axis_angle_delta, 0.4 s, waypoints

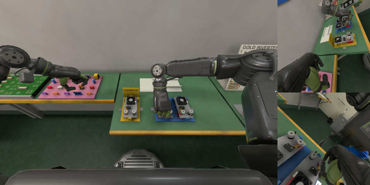R 337 -122 49, 1 0 -100, -99 -16 -1, 6, tips 17 31 106, 18 61 108, 6 43 71, -10 40 63, -21 40 57. L 421 303 148, 0 0 -100, -57 82 0, 15, tips 17 -26 106, 17 -68 108, 6 -44 74, -10 -40 66, -21 -39 60. Base. Head 0 50. Camera 99 2 496, 64 0 -77, 0 -100 0

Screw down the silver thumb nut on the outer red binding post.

right position: 0.2 -0.1 -0.1; rotation: 0.01 0.00 -1.00 49.8; gripper: 0.0; thumb: 0.1 0.7 -0.3; index: 0.1 -0.7 -0.3; middle: 0.0 0.0 -0.4; ring: 0.0 0.0 -0.4; little: 0.1 0.1 -0.2
left position: 0.0 0.0 0.0; gripper: 1.5; thumb: 0.0 0.0 0.0; index: 0.0 0.0 0.0; middle: 0.0 0.0 0.0; ring: 0.0 0.0 0.0; little: 0.1 0.0 0.0
base: 0.0 0.0 0.0
